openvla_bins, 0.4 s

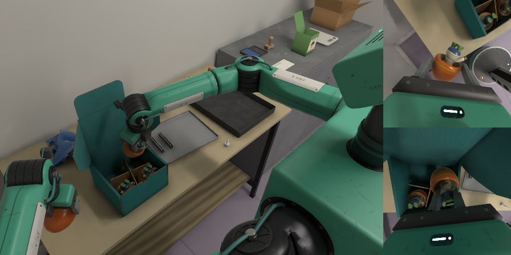R -188 57 999, -14 53 84, 54 -67 51, 30. L -345 213 747, -10 55 83, 99 7 8, 76. Base. Camera 906, 4 -74 -68

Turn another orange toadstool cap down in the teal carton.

128 123 124 140 106 78 46 128 128 128 128 128 128 157 128 128 128
